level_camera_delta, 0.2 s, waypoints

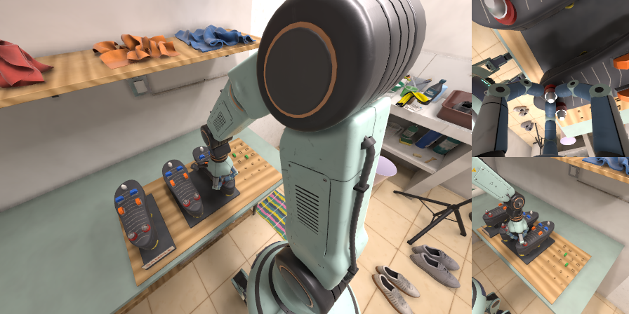R -58 551 358, -1 100 -1, 31 1 95, 20, tips 0 -20 133, 15 9 133, -16 9 133. Base. Camera 714, 0 75 67, 100 0 0

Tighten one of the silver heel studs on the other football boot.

R500500500500500500492t500505499i496498500m502498500 B500500500
